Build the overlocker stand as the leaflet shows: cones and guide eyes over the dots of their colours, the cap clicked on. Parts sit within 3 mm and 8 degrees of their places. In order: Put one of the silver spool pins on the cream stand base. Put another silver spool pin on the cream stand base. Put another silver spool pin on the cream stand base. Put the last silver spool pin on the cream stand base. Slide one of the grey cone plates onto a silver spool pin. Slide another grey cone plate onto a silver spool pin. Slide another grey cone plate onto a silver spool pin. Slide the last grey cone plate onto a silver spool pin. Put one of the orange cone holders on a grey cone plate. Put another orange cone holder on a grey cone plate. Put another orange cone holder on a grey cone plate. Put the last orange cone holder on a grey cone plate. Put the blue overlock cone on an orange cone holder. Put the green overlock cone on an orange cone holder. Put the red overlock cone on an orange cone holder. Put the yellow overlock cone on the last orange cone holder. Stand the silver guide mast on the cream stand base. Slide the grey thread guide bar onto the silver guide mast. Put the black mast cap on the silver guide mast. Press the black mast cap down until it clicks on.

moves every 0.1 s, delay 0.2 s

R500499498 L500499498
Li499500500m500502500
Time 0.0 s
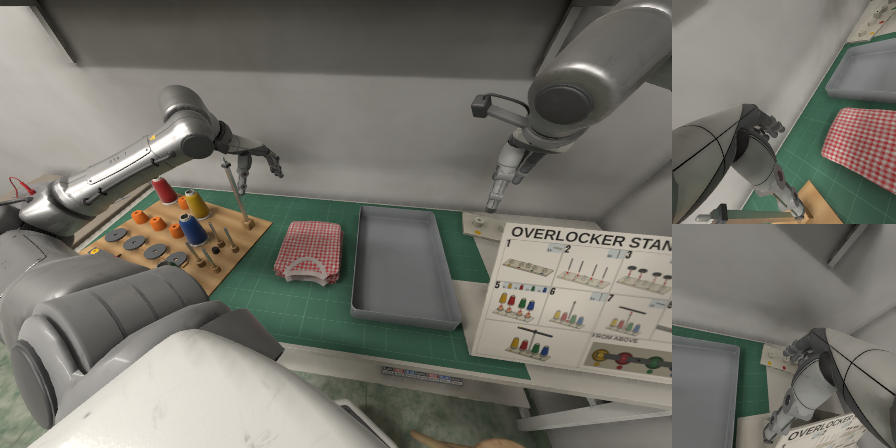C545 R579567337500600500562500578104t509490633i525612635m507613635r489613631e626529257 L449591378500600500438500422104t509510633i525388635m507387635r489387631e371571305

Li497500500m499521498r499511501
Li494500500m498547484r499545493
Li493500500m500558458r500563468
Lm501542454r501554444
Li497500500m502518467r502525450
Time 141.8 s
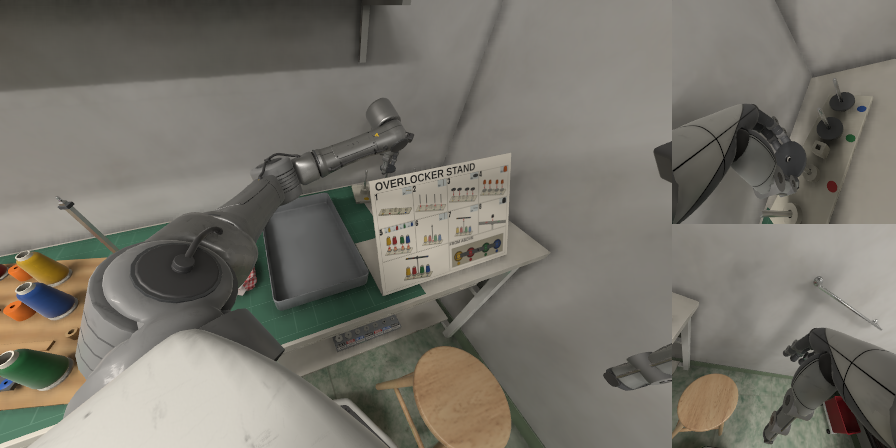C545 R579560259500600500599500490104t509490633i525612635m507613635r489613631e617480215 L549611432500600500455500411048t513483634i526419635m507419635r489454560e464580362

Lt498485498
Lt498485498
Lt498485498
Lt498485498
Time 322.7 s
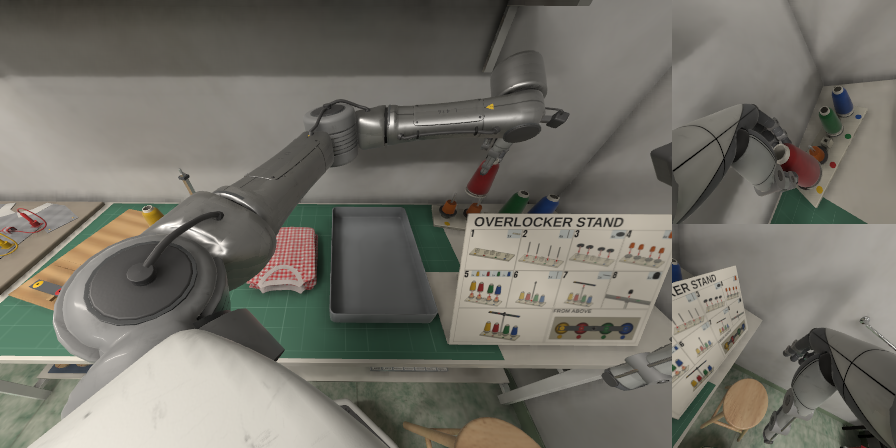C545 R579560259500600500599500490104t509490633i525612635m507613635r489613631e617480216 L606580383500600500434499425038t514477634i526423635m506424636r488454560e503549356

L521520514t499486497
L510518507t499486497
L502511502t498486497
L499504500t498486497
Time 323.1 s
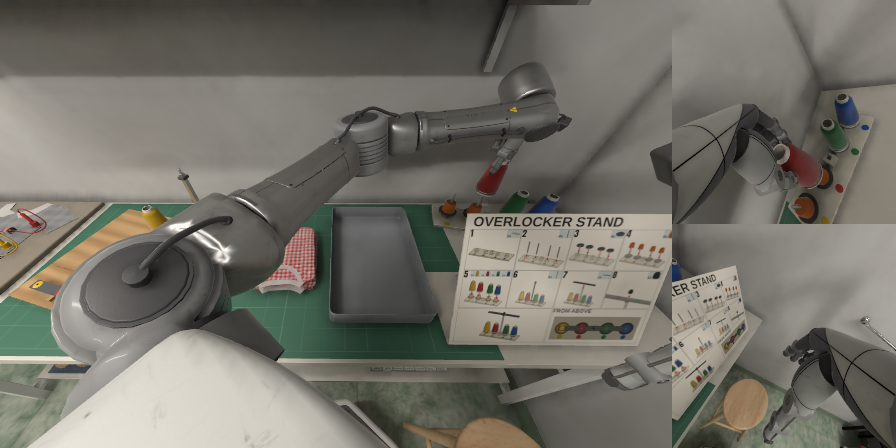C545 R579561259500600500599500490104t509490633i525612635m507613635r489613631e617480216 L617587390500600499432499427038t514477634i526423635m506424636r488454560e513552350

Lt498486497
Lt498486497
Lt498486497
Lt498486497
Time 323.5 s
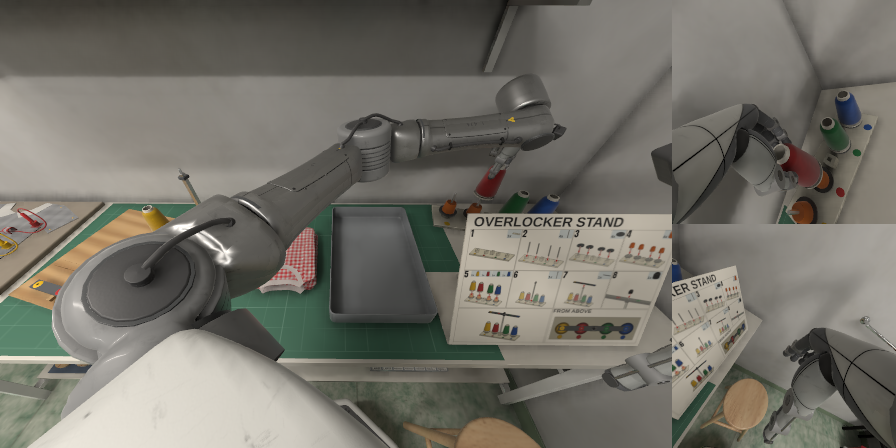C545 R579560259500600500599500490104t509490633i525612635m507613635r489613631e617480216 L618590391500600500432500427038t514477634i526423635m506424636r488454560e514553350

Lt498486497
Lt498486497m500509497
L497499500t498486497
Lt498486497
Lt498486497
Lt498486497m500508497
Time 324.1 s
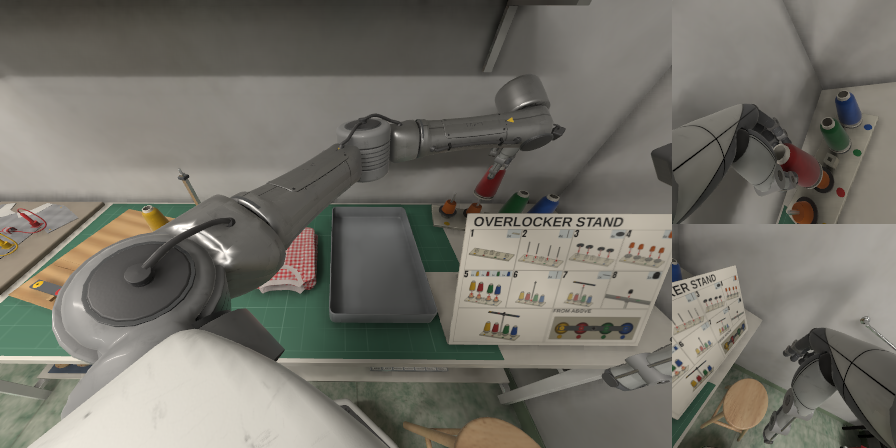C545 R579560259500600500599500490104t509490633i525612635m507613635r489613631e617480216 L617590391500600500432500427038t514478634i526423635m506424635r488454560e514553350

Lt498486497
Lt498486497
L499503499t498486497
L499508499t498486497
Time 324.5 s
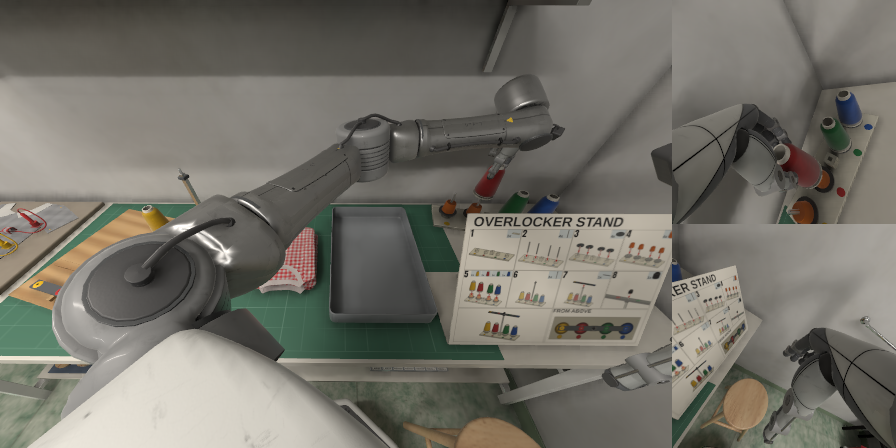C545 R579560259500600500599500490104t509490633i525612635m507613635r489613631e617480216 L617590391500600500432500427038t514478634i526423635m507425635r488454560e513553350

L500516500499501500500t498485497
L500523500t498485497e503509498
L500528499t498485497e502514497
L499529499t498486497e502518497
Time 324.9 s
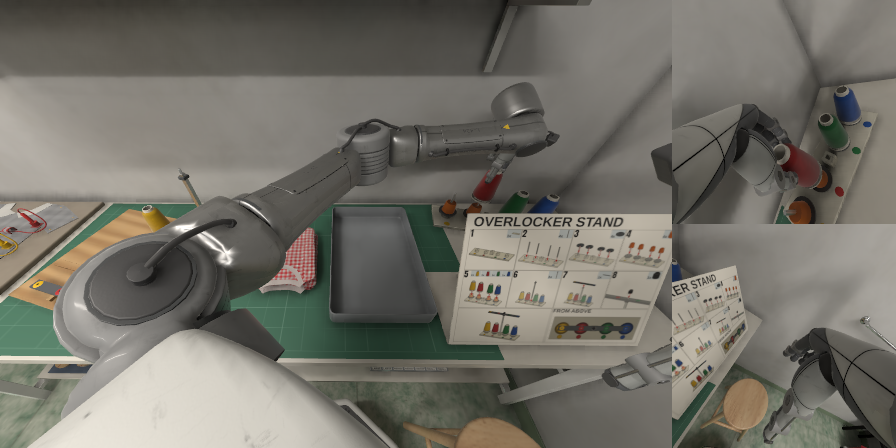C545 R579560259500600500599500490104t509490633i525612635m507613635r489613631e617480216 L618596391500600499431500428038t514478634i526423635m507425635r488454560e514556350

L499526499t498486497e503517496
L499520499t498485497e504511497
L498511499t498485497
L498504499t498485497
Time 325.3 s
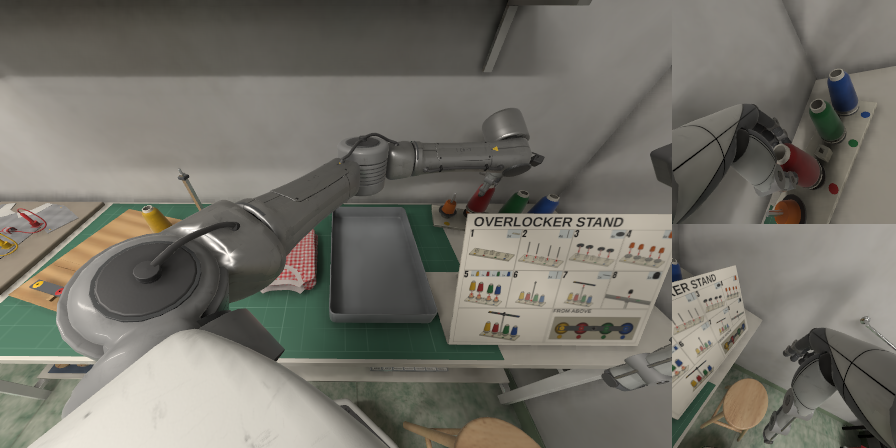C545 R579561259500600500599500490104t509490633i525612635m507613635r489613631e617480216 L618608391500600499431500428038t514478634i526423635m507425635r488454560e513562349

Lt498486497
Lt498486497
Lt498486497
Lt497485497
Lt497485497
Lt497486497
Lt497486497
L499499498t497486497
L499500498t498487498i500505499m500507498
L498502498t499494499i500502499m500503499
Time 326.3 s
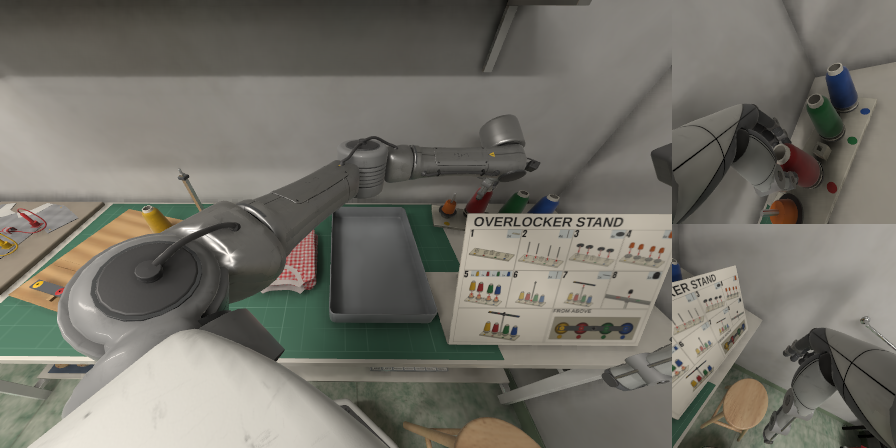C545 R579560259500600500599500490104t509490633i525612635m507613635r489613631e617480216 L618609391500600499431500428038t514478634i526423635m507425635r488454560e513563350

L498502499t500501500i499500500m500499500
L498501499i500499500
L499500499i500499500
Lt500501500i500499500m500499500
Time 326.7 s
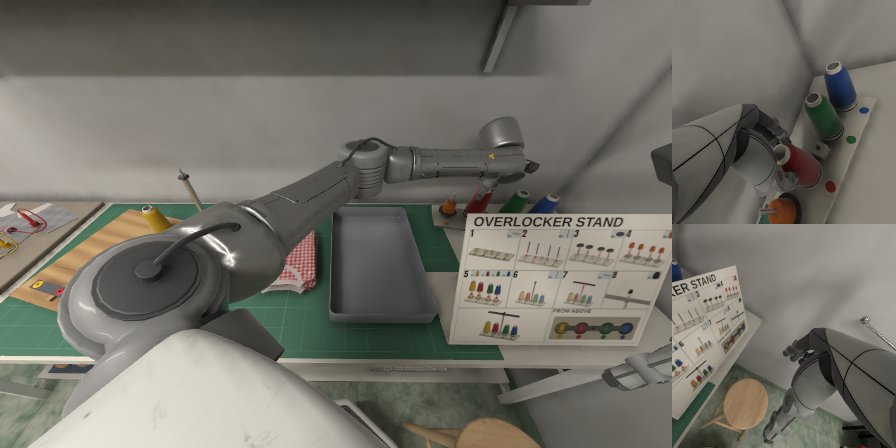C545 R579560259500600500599500490104t509490633i525612635m507613635r489613631e617480216 L618610391500600499431500428040t514479634i526423635m507423635r488454560e513564350

Lt500502500i500498500m500498500
Lt499505500i500494500m500494500r500501502
Lt499503500i500495500m500494500r500501505
Lt500501500r501501506
Lt500497500i500501500m500501500r501502509
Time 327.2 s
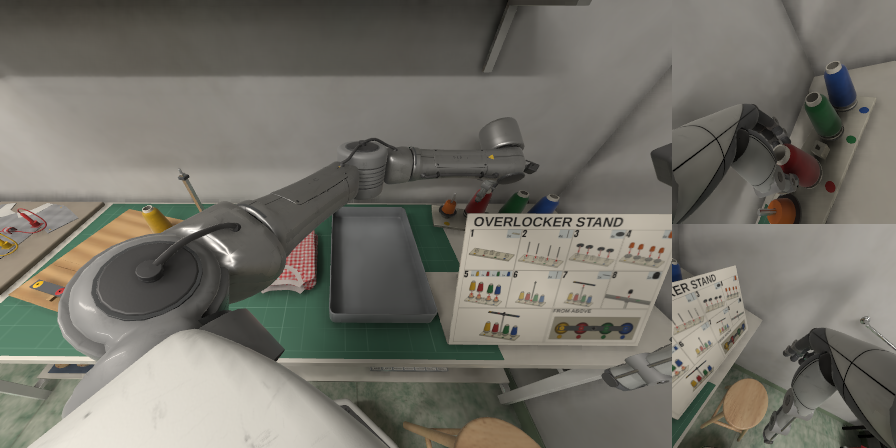C545 R579560259500600500599500490104t509490633i525612635m507613635r489613631e617480216 L618610391500600499431500428048t513483634i526418635m507419635r488454561e513564350

Lt501494500i500505500m500505500
Lt501494500
Lt501495500i500505500m500505500
L499497499t501496500i500505500m500505500
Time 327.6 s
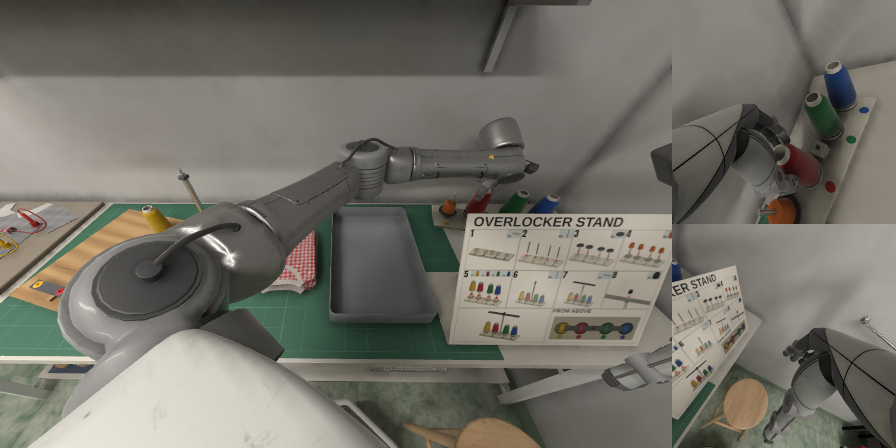C545 R579560259500600500599500490104t509490633i525612635m507613635r489613631e617480216 L618610391500600499431500428044t514480634i526420635m507420635r489457571e513564350

L499497500t500501500i499500500m500502500
L499497501t500495499i499502499m500502499
L499499501t501488498i499504499m500503498r500500497
L499500499t501486497i500506499m500505498
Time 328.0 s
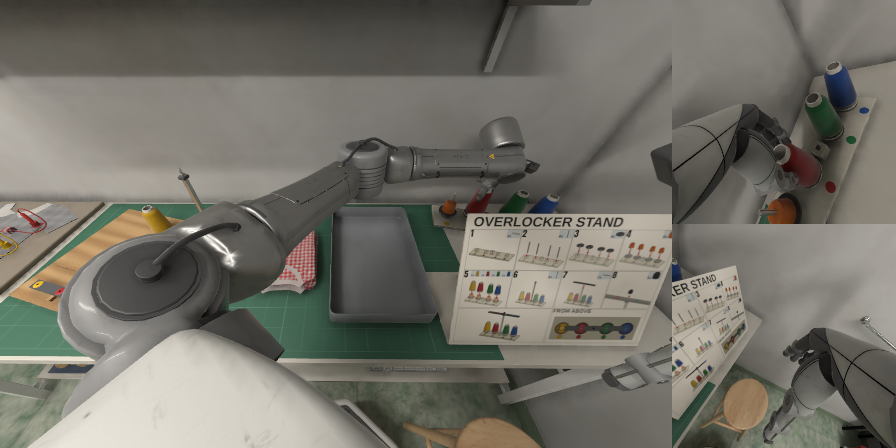C545 R579560259500600500599500490104t509490633i525612635m507613635r489613631e617480216 L618610391500600499431500428041t514479634i526422636m507423636r489457571e513564350

Lt500495500i500502500m500502500r500500499
Lt500503500i500499500m500500501r500500502
hold
Lt500503500i500499500m500499500
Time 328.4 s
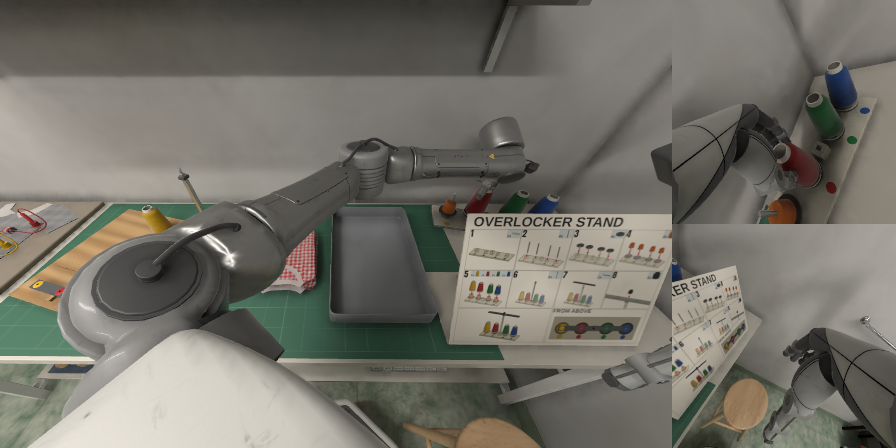C545 R579560259500600500599500490104t509490633i525612635m507613635r489613631e617480216 L618610391500600499431500428039t514477634i526422635m507422635r489457569e513564350

Lt500502500i500499500m500498500
Lt500503500i500497500m500497500
Lt499503500i500496500m500494500
Lt500502500
Lm500497499
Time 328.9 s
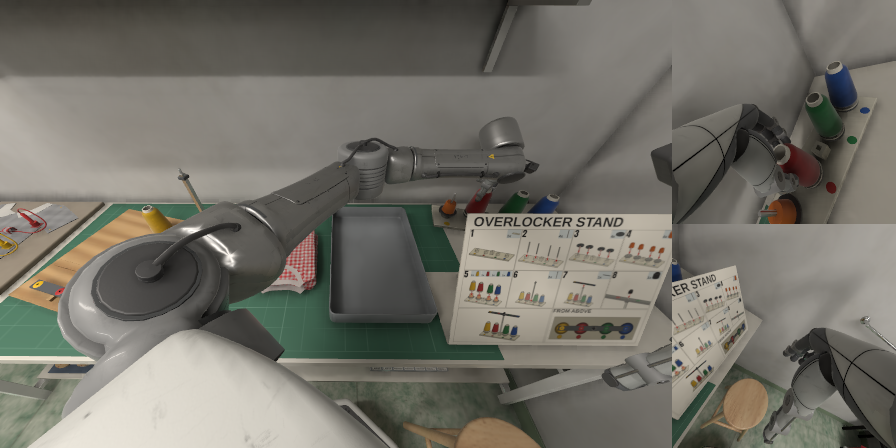C545 R579560259500600500599500490104t509490633i525612635m507613635r489613631e617480216 L618610391500600499431500428046t513482634i526419635m507420636r489457571e513564349

hold
Lt500499500
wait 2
L498490499
L498481499t500502500i500498500m500499500
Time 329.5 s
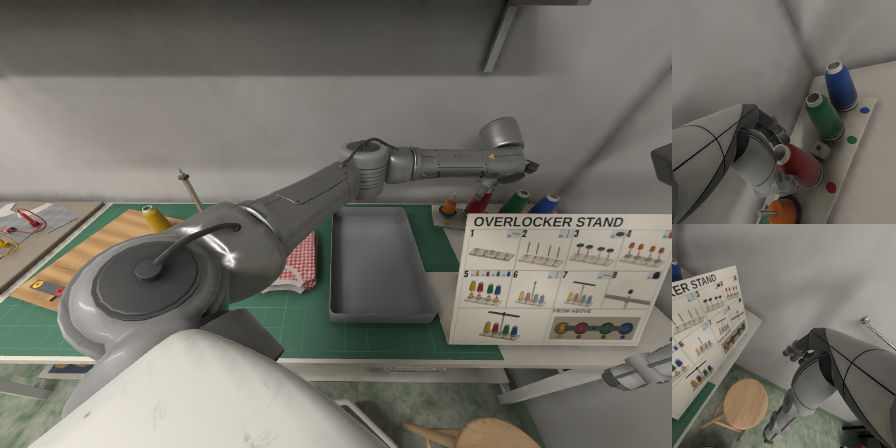C545 R579560259500600500599500490104t509490633i525612635m507613635r489613631e617480216 L618610391500600499431500428049t513482634i526417635m507416635r489457571e513564349

L496472498t499503500i500497500m500497500
L492469495i500497500
L480470488
L467474481
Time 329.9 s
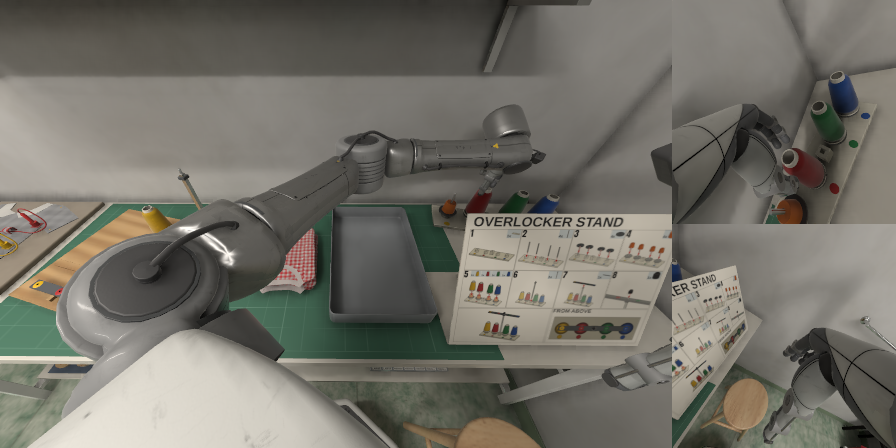C545 R579560259500600500599500490104t509490633i525612635m507613635r489613631e617480216 L616600390501600500431500428054t513484634i526414635m507414635r489457571e511559351

L457479476e458493522
L453482474
L451485472
L452486472
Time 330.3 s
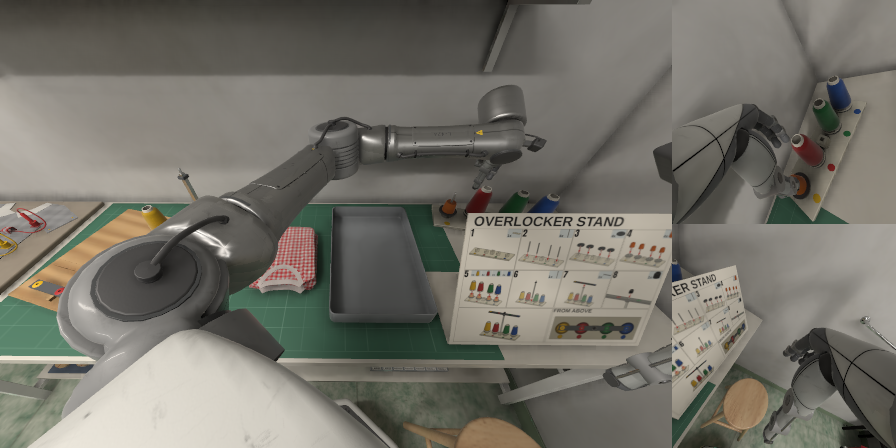C545 R579560259500600500599500490104t509490633i525612635m507613635r489613631e617480215 L601590382501600500431501428055t513485634i526414635m507413635r489457571e494556360

L455489474
L460493477
L471501482
L482507489
